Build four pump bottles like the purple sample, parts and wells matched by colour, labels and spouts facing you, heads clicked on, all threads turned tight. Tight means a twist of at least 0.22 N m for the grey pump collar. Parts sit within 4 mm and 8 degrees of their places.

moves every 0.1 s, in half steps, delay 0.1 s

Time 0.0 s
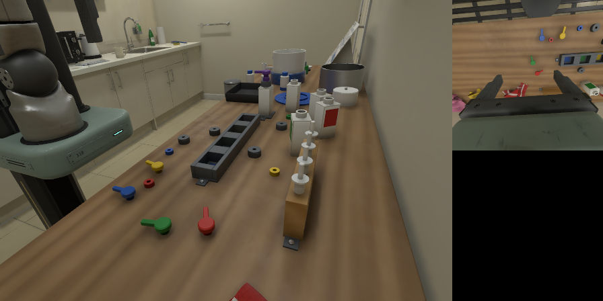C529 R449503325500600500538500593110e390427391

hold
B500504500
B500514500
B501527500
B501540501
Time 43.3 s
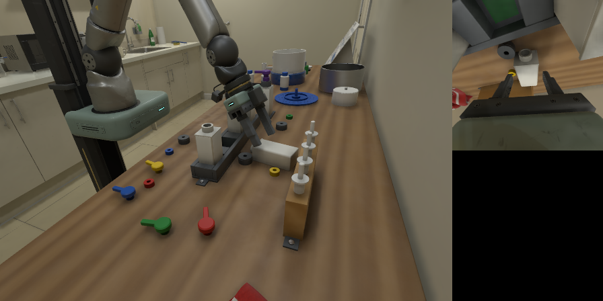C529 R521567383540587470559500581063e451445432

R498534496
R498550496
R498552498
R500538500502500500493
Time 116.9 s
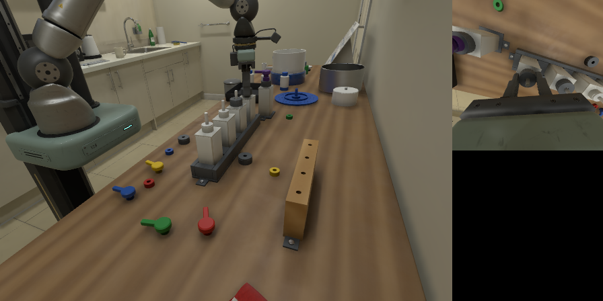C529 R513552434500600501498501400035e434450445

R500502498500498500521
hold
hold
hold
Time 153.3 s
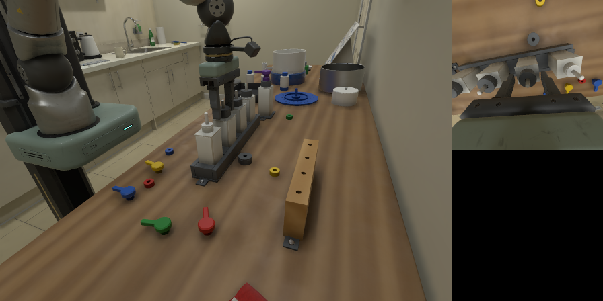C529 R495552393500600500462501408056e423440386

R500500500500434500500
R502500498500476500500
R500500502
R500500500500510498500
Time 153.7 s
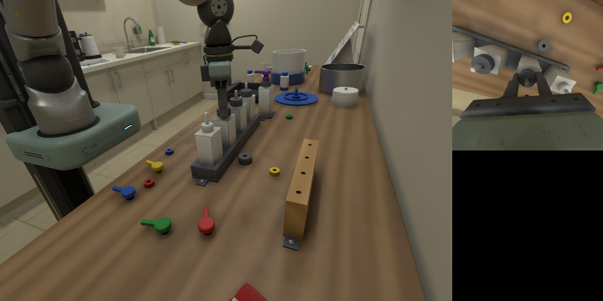C529 R495552393500600500502500400035e422441380

R500500500500550500493
R500500500500590500504
R500502500500608500500
R500502500500612500500
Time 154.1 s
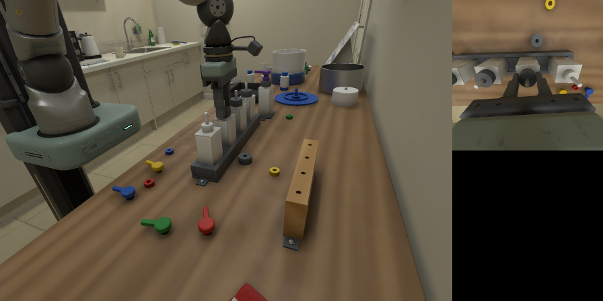C529 R495552393501600501447501415035e422440385

R500500500500614502500
R500500500500614502500
R500500500500612500500
R498500500500612500500
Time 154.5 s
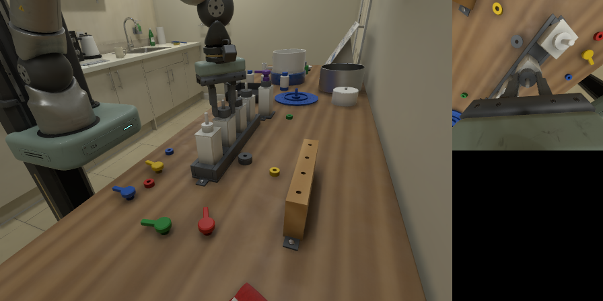C529 R495552393501600500401501485035e423438392

R500500500500614502500
R500502500500614502500
R498502500500612502500
R498500500502612500500
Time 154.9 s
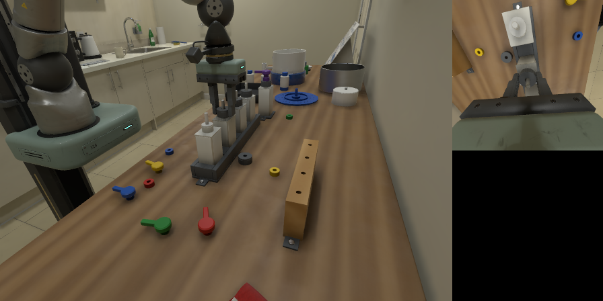C529 R495553393500600500418501557035e424438397

R498500500502612500500
R500502500502612502500
R500502502502612502500
R500502502500614502500
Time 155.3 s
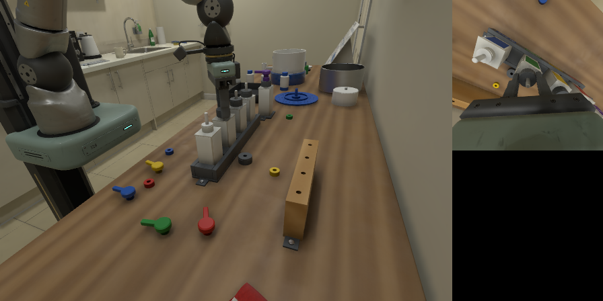C529 R495553393500600500500500600035e425437403

R500502502500612500500
R500502500502612500500
R500502500502614500500
R500502502502614500500
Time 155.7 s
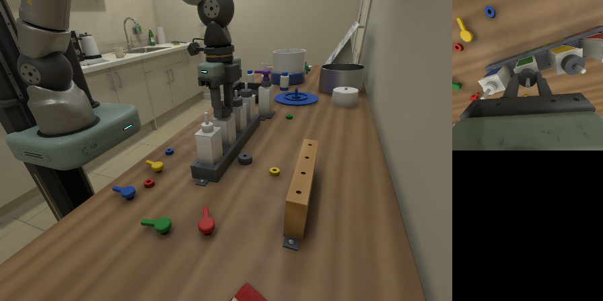C529 R495553393500600500568500573035e426437407

R500502502500612500500
R500502500500612498500
R500502500500614498500
R500502500500614500500
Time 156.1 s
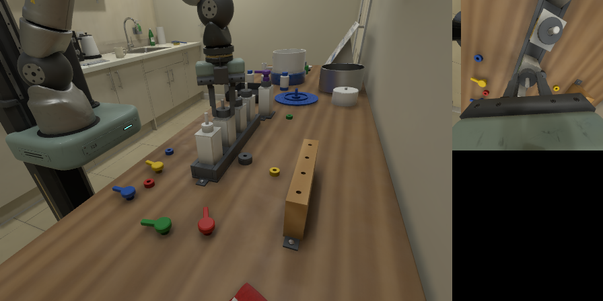C529 R495553393500600500600500496035e427438413

R502502500500612500500
R502502500500612500500
R500502500500612500500
R500500500500612500500
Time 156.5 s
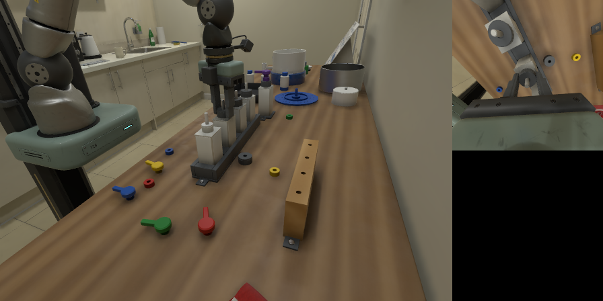C529 R495553393500600501562501421035e428439419

R500500500500602500500
R500500500500586500500
R498500500500552500500
hold
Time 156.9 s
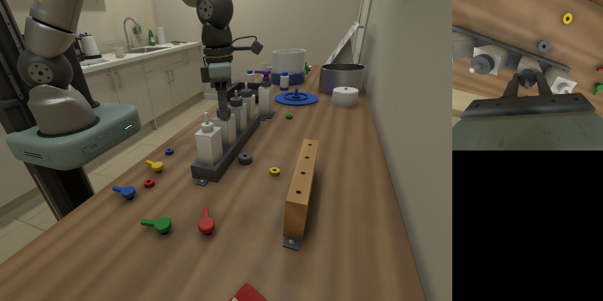C529 R495553393501600500498500400035e429440425

hold
R500500500500502500500
hold
R500500500500514500500
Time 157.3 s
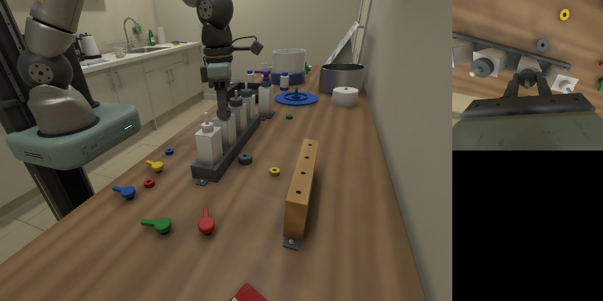C529 R495553393501600500494500400034e429440425

R500500500500536500500
R500500500500538500500
R500500500500520500500
hold
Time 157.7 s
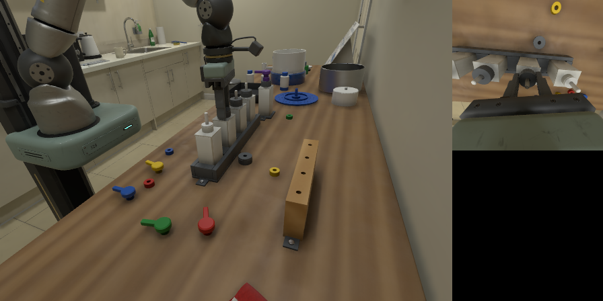C529 R495553393501600500476500403034e430441427

hold
R498500500502504502514
hold
R500500500500502500500
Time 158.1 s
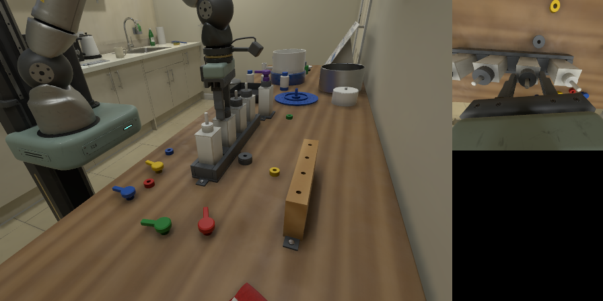C529 R495553393500600501474501403048e430441427

hold
R500486500
R500458500
R502440498500484500500
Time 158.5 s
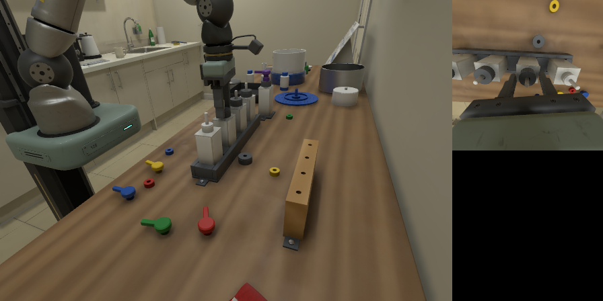C529 R495551393500600500474501403048e429441427

R505440493500460500500
R509454489500432500500
R511474487500410500500
R513490485500398500500
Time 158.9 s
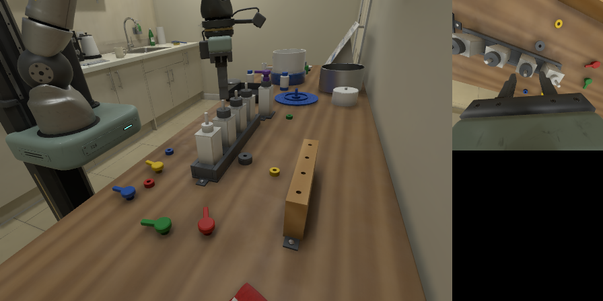C529 R496539392501600501512500401048e423437423

R515496485500394500500
R515498485500394500500
R515500485500394498500
R513502485500392498500
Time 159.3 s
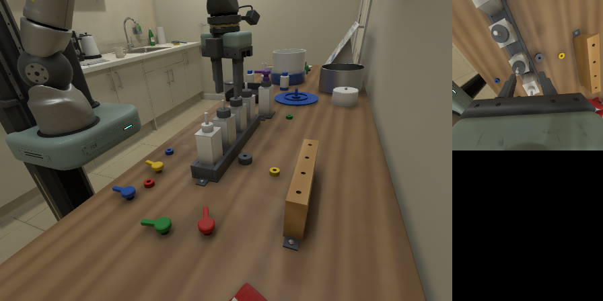C529 R500538388500600501580500440048e425437417

R513504485500392500500
R515514485500394500500
R515526485500396500500
R513534485500398500500
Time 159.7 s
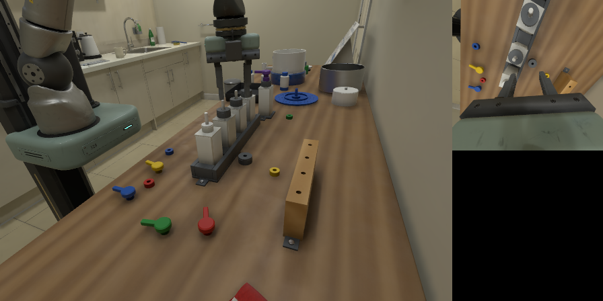C529 R503540385500600501599500517048e427438411

R513536485500398498500
R511548487500406498500
R509568489498420500500
R509588489498430500500
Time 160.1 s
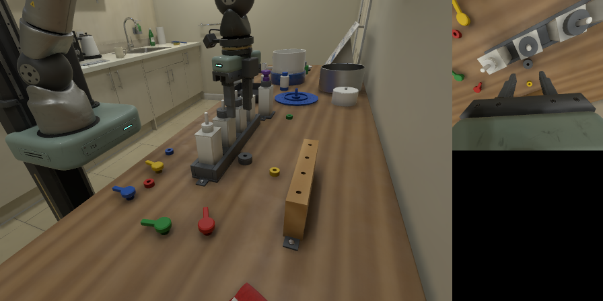C529 R506553382500600500556500583048e434443403

R509596491500436500500
R505588493500450500500
R504572496500472498500
R500548498500488498500
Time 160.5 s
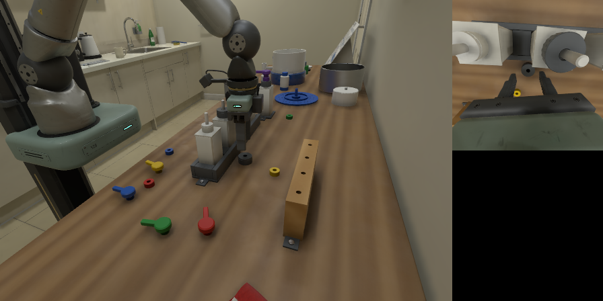C529 R507570380500600500524500597048e442450398

hold
R500502500
hold
hold
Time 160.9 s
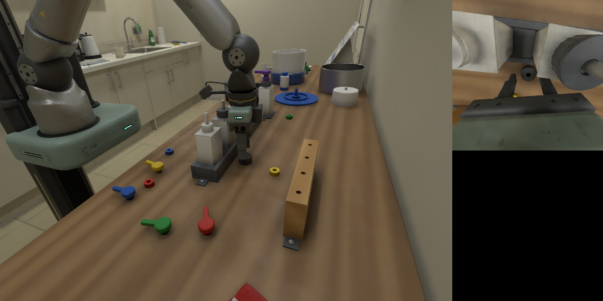C529 R507574380500600500521500598048e444452397

R502512502
R504526504
R504530502
R502526500500500500493
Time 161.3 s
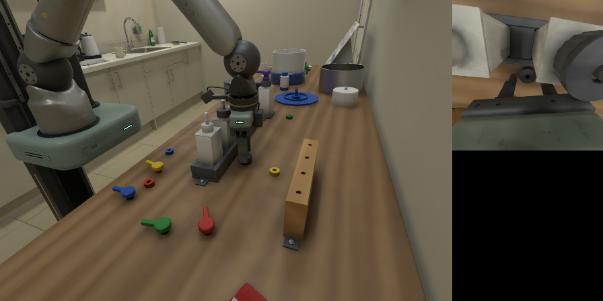C529 R508578380500600500521500598048e446454397

R500516500
R500506500
hold
R498500500500500500490
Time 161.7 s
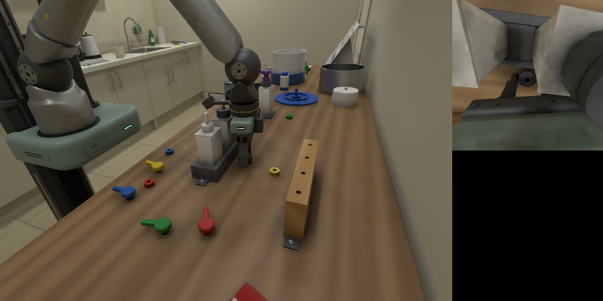C529 R508581380500600500521500598041e448456396

hold
R500500500
hold
R500500500500500500496
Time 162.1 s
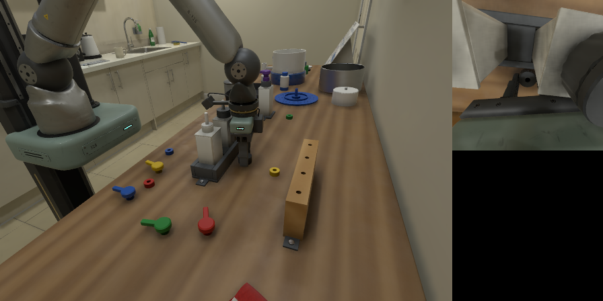C529 R507581380500600500521500598035e448456396

hold
hold
R500470500500496500500
R498438498500492500500
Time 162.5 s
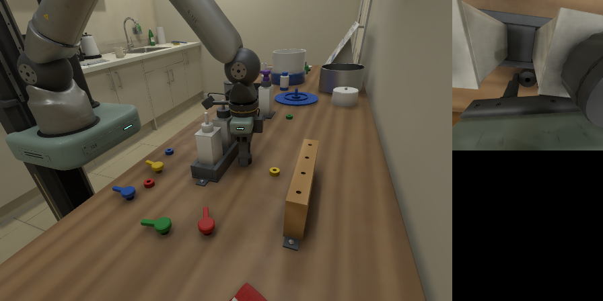C529 R507580380500600500521500598035e448456396

R492410497500482500500
R488394497500474502500
R488386497500470502500
R486394495500464500500
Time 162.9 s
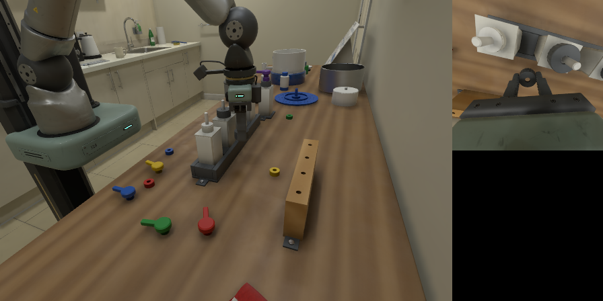C529 R505556380500600500502500600035e434444397

R477420492500442500500
R467444487500422500500
R463458485500408502500
R461460485500400500500
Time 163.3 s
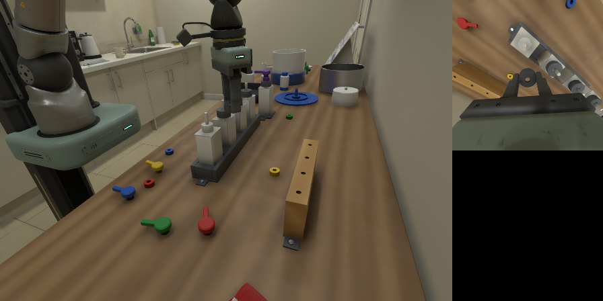C529 R499542377500600500449500586035e423437395

R459468488500396500500
R459474486500396500500
R461480485500402500500
R465488487500412500500
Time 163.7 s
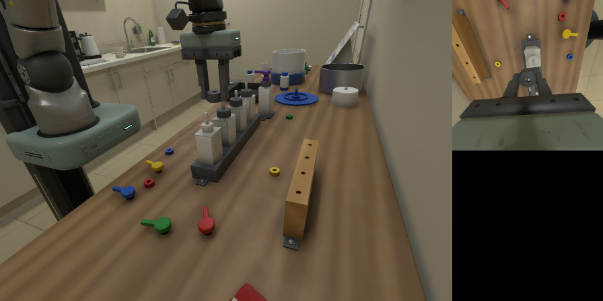C529 R491536374500600500406500534035e415434394

R477508492500440500500
R488526497500468500500
R496520498500488500500
R498508500
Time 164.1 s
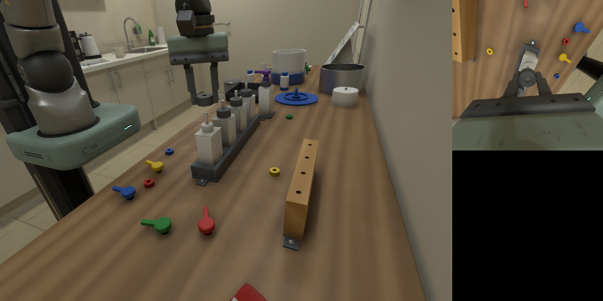C529 R486538373500600500400500496035e411433392

hold
hold
R500514498
R500528498500498500500
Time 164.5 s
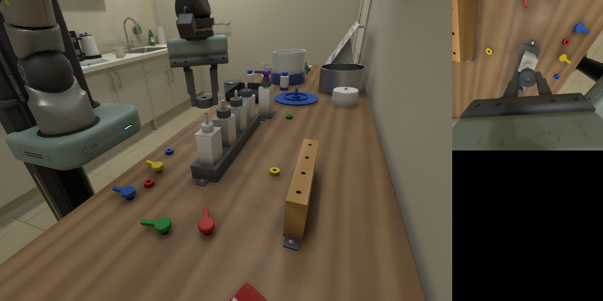C529 R486540373500600500400500496035e412433392

R500534500
R500534500
R500534500
R500530500498492500500
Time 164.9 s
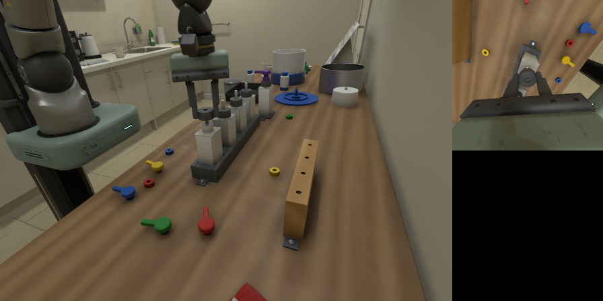C529 R486547373500600500400500495035e415435390

R500520500498452500500e509506493
R500510500500408500500e501506486
R500504500500390500500
R498500500500388500500
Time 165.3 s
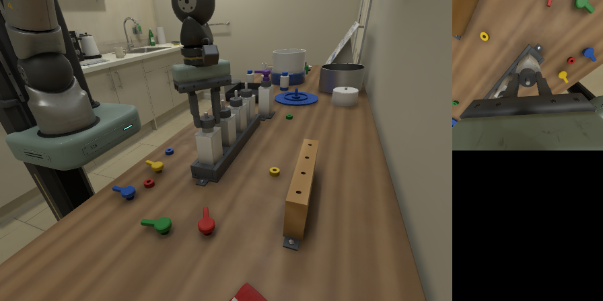C529 R486550373500600500413500450035e416436388

R498500500500386500500
R498502498500392500500e489508461
R500504498502434500500
Re496506476
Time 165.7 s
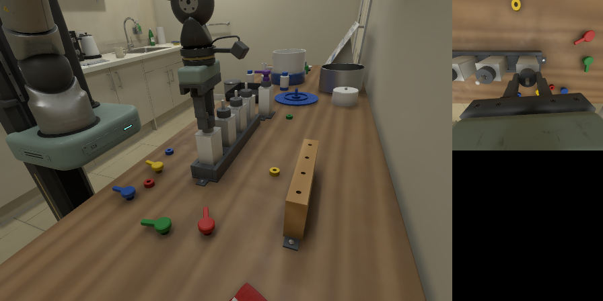C529 R486551372500600500477500403035e414438380

R502502502500498500500
hold
hold
hold
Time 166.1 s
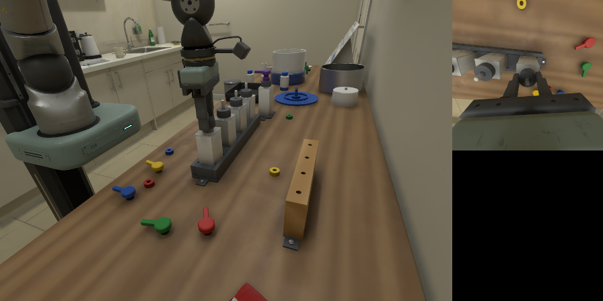C529 R486551373500600500479500402035e414438378

R500502500500548500500
R500502502500598500500
R500502502500616500500
R500502502500616500500
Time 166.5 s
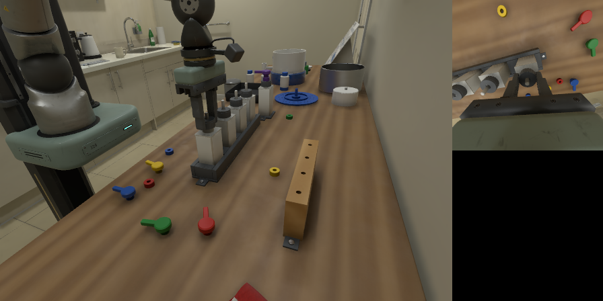C529 R486551373500600500436500423035e415437381

R502502500500614500500
R502502500500614500500
R502502500500616500500
R502502500500616500500
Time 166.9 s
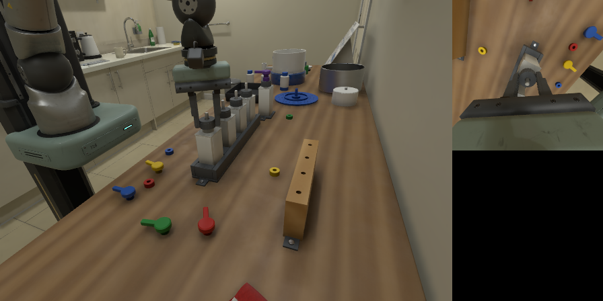C529 R486551373500600500400500499035e417436387

R502502500500616500500
R502502500500616500500
R500502498500614500500
R500502498500614500500
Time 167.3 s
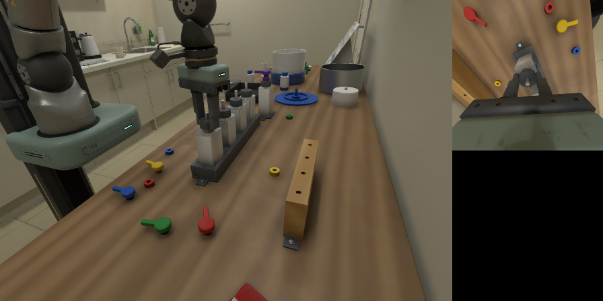C529 R487551373500600500445500583035e419436393

R500502498500616500500
R500502498500616500500
R500502498500616500500
R500502498500616502500
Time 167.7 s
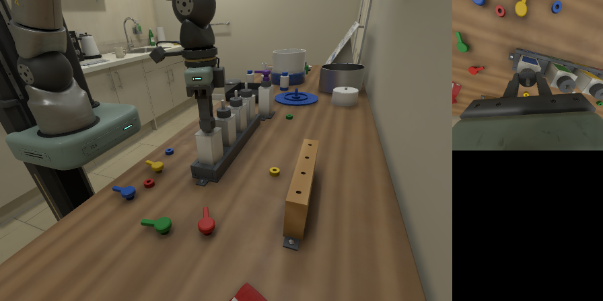C529 R487551372500600500529500596035e421436398

R500502498500614502500
R498502498500616500500
R498502500500616500500
R498502500500614502500
